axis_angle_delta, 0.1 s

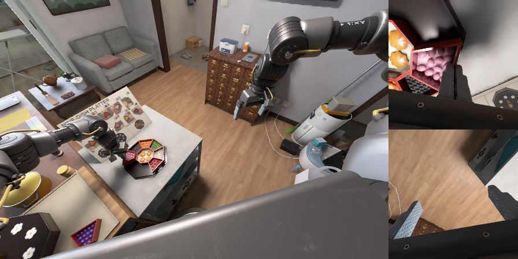R 454 -344 364, 0 0 -100, 0 100 0, 110. L 559 309 61, 0 0 -100, 8 100 0, 2. Base. Head -14 52. Camera 123 -18 771, 59 -15 -79, -24 -97 0

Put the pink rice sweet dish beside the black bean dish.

right position: 0.0 0.0 0.0
left position: -0.1 -0.2 -0.7; gripper: 0.0
base: 0.0 0.0 0.0
